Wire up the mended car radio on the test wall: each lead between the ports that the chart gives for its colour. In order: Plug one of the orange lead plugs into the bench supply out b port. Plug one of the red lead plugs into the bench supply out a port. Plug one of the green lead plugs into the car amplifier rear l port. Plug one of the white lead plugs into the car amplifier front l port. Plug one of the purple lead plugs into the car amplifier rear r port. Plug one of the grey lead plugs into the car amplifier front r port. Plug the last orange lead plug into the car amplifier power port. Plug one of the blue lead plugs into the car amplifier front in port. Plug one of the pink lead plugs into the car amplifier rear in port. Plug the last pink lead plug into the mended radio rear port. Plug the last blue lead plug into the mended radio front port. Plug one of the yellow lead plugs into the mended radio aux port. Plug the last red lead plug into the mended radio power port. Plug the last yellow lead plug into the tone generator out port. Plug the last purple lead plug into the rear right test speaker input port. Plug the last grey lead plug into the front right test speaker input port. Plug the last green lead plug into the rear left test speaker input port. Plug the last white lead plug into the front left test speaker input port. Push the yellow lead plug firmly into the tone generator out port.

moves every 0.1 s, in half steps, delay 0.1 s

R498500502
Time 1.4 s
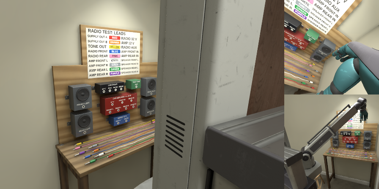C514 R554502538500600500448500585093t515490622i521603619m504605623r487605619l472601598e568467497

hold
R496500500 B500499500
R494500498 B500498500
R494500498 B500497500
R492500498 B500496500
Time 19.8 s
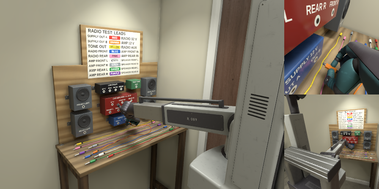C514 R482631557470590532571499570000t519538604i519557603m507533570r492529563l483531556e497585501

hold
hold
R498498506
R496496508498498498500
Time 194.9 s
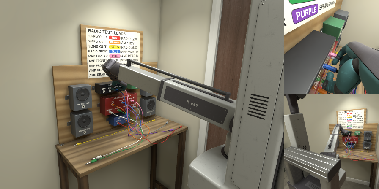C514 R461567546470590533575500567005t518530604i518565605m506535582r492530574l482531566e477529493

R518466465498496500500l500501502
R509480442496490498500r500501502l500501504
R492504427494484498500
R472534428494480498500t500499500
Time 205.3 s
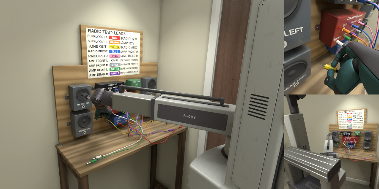C514 R441599512464590524548495588000t518537605i519556602m507532569r492529564l483531556e472556464

R544428544506526492500
R544430544506526492500
R541432548506524494500
R539436552506522494500
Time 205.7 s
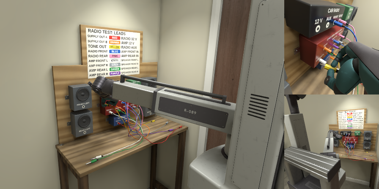C514 R450585520474590534562489578000t518538605i519556602m507532569r492529564l483531556e471547468

R529444552506518494500
R520456545504514496500
R512472537502508496500
R507484526502504498500
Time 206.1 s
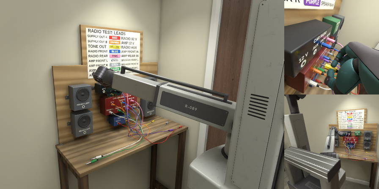C514 R458571532482590540572484567000t518538605i519556602m507532569r492529564l483531556e470537479

R503492514
hold
hold
hold
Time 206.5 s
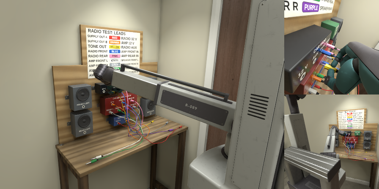C514 R458570534483590541573483566000t518538605i519556602m507532569r492529564l483531556e470536480

hold
hold
R498498506498500498500
R493498510
R491498514498498498500
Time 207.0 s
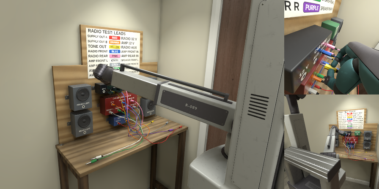C514 R457570535484590541573483566000t518538605i519556602m507532569r492529564l483531556e469536481

R489496515498498496500
R491496512t504527477i506478479
R496500508t503523481i505480483m500500499r499500498l501500499
Rt502519485i504484487m500499498r499499497l500500498
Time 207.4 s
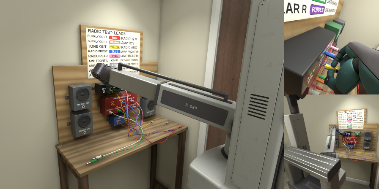C514 R455569537486591540572482567000t518538605i519556602m507532569r492529563l483531556e466535483

Rt502517488i503486490m500499499r500500498l500500499
Rt502520485i504483487l500500501
Rm500501501
Rt502515489i503487491l501500501
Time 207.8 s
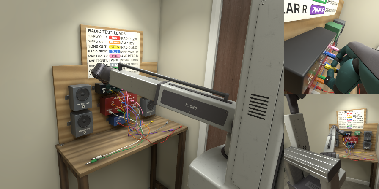C514 R455569537486591540572482567000t518537605i519556602m507531568r492528562l483531555e466536483

Rt501514491i502488492r499500500l501500501
Ri503488492
R500500504
R498498506
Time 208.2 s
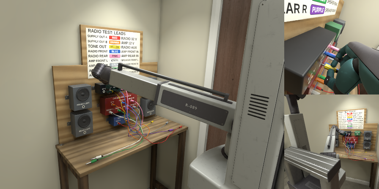C514 R455569537486591540572482567000t518537605i519556602m507532569r492528563l483531555e466536483

R496500508
R491502512t502517488i503485490l501500502
R489502515t503520485i504483487
R487502517t504523483i505481484r500501500
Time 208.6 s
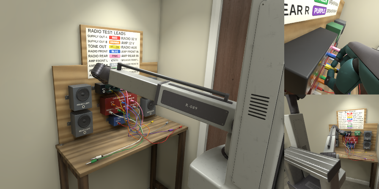C514 R454569538486591540572482567000t518537604i519556603m507532569r492528563l483531556e465536484

R485504519t504525480i505479481
R487504519t505527478i506477479
R491502516t506528476i507477477
Rt506528476i506477478
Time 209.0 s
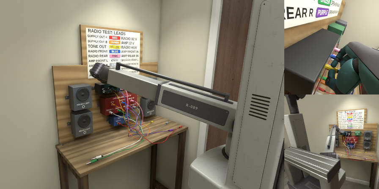C514 R453569540486591540572482567000t516538604i519556603m507532569r492529564l483531557e463535486

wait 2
R495502512
R498502508
R500502504
R502502500t505522483i505481484
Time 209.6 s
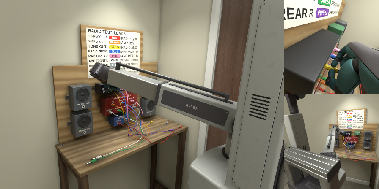C514 R453569540485590540572482567000t516538604i519556603m507532569r492529564l483531557e464535486

R502500500500502500500t501508495i501493496r500500499
R502500502t499500500i500501500r500499500l500500499
Rt499499500r499500500l499500500
R502502504i500501500r500501500l500500501
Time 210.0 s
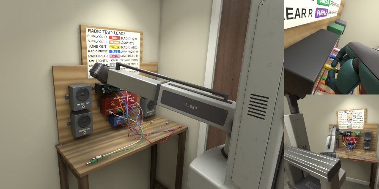C514 R453569540486590541573482566000t516537605i519558603m507532569r492528564l482531556e463535486

Rt500499499r500501500l501500500
Rt500497501i499503501l501500500
Rt500493499i499507502m500500504r500500503l500500502
Rt500492499i498508502m500501507r500499506l500501506
Rt501496499i499505501m500502512r500499507l500501510
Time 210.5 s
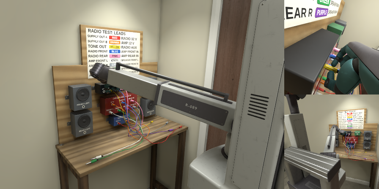C514 R453569540486590540573482566001t516531605i518563604m507532572r492529566l482531558e464535486

Rt501500500i500501501m500502508r499502509l500501507
R502494500t501502500i500499500m499502506l500501504
R504488496m499502504r499502505l500501502
R508480492l500501505
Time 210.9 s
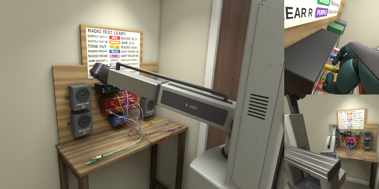C514 R453569540486590540573482566006t517529604i518565605m507534581r492530575l482532566e464535486

R519470489500502500500m500501503
R535464488500506502500
R553464491500510502500m500501502
R574474498500514502500m500501502l500500501
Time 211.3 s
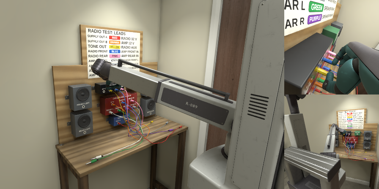C514 R457563537486590541574482565005t517530604i518565605m506536585r491531578l482532570e467530483

R588488503500518504500
R594502511502520504500m500500501
R595514519502524504500
R595526525502526504500
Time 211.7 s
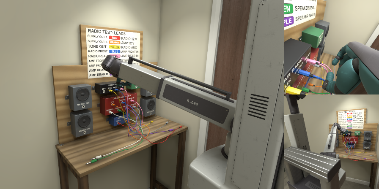C514 R475559537488590543582484555005t517530604i518565605m506536586r491531578l482532570e480527484

R593532525500526504500
R591536527500526504500
R589540529502528504500
R586542531502530506500
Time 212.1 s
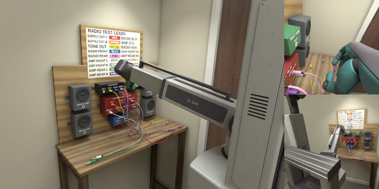C514 R496566542494589545592487538005t517530604i518565605m506536587r491531578l482532570e494533490

R586544531502530506500
R584548531502530504500
R582548531502530506500
R580550530500532506500
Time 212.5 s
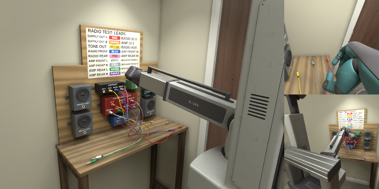C514 R518578550501588548599492513005t517530604i518565605m506536587r491531578l482532570e509543502

R580552530500532506500
R580556532502530506500
R578556532502530506500
R576558530502530506500
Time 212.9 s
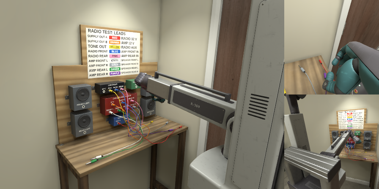C514 R536590556508587548599497489005t517530604i518565605m506536587r491531578l482532570e520552513

R574560530502530504500
R572562530500528504500
R570564530500526506500
R568568530502524506500
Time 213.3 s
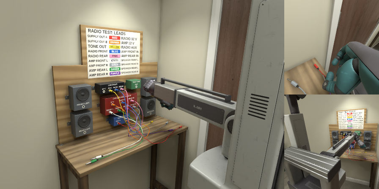C514 R552603563514588546595502468005t517530604i518565605m506536587r491531578l482532570e532563525

R565570528502524504500
R559574525500522504500
R551578523500518504500
R541574518502516504500
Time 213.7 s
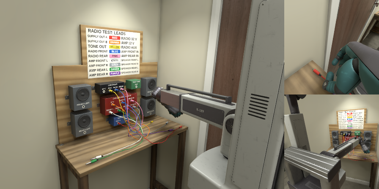C514 R567620569519588544587505452005t517530604i518565605m506536587r491531578l482532570e542577535

R531564514500514502500
R518546509500508502500
R510530505500504502500
R506514502
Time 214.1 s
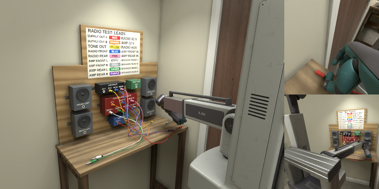C514 R573633571521588543583507444005t517530604i518565605m506536587r491531578l482532570e546586539

R502504502
hold
hold
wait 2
R502510508500502500500
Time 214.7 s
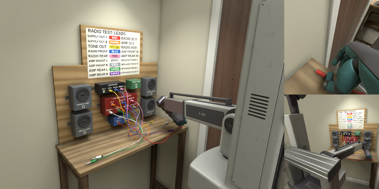C514 R573634571521588543583507444005t517530604i518565605m506536587r491531578l482532570e546586539

R505520516
R509532523500504498500
R511538525500506498500
R507538518
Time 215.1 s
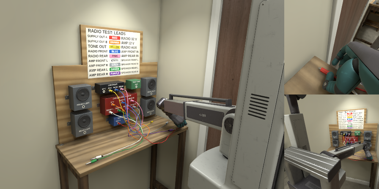C514 R575640576523588542581507441005t517530604i518565605m506536587r491531578l482532570e547592545

R504532508
R502520502
R500512500
hold
